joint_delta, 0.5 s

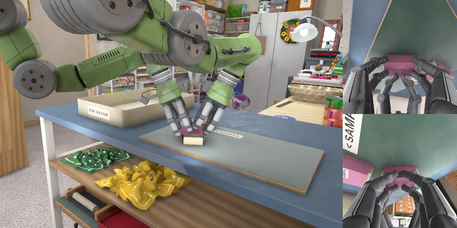R joints -16 13 48 33 149 138 -84, 488 9 892, -33 26 -91, -61 -79 0, 3, tips 19 -10 147, 18 9 146, -18 10 146, -18 -10 146. L joints -18 -24 35 101 154 108 37, 446 42 891, 33 -26 -91, 62 79 0, 52, tips 19 34 147, 18 -34 146, -18 -34 146, -18 34 147. Torso joints 764. Base. Camera 15 -522 1117, 54 80 -25, 83 -56 2

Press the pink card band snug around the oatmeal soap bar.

R499502493500506495503501t500500500i500501500m500500500r500500500 L500502495498506488505499t500500500i500500500m500500500r500500499 B500500500
